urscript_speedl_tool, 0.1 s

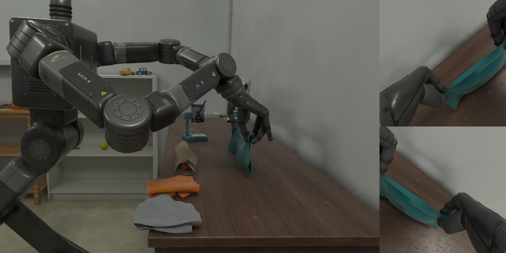R 178 192 856, -1 100 5, 100 0 10, 0, tips 16 37 123, 20 51 125, 5 49 124, -12 47 121, -28 88 110. L 175 192 1053, -1 100 -5, -100 0 8, 0, tips 15 -33 125, 17 -48 125, 5 -47 126, -12 -47 122, -28 -49 110. Base. Camera 1108, 0 18 98, 100 -1 0

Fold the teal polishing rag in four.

speedl(in_tool([0.001, 0.006, -0.036, -0.02, 0.00, -0.04]), a=5) # right
rq_move(254) # right
set_thumb([0.000, 0.000, 0.000]) # right
set_index([0.000, 0.000, 0.000]) # right
set_middle([0.000, 0.000, 0.000]) # right
set_ring([0.000, 0.000, 0.000]) # right
set_little([0.000, 0.000, 0.000]) # right
speedl(in_tool([-0.002, -0.005, -0.029, 0.00, 0.00, -0.08]), a=5) # left
rq_move(255) # left
set_thumb([0.000, 0.000, 0.000]) # left
set_index([0.000, 0.000, 0.000]) # left
set_middle([0.000, 0.000, 0.000]) # left
set_ring([0.000, 0.000, 0.000]) # left
set_little([0.000, 0.000, 0.000]) # left
set_base([0.000, 0.000, 0.00])
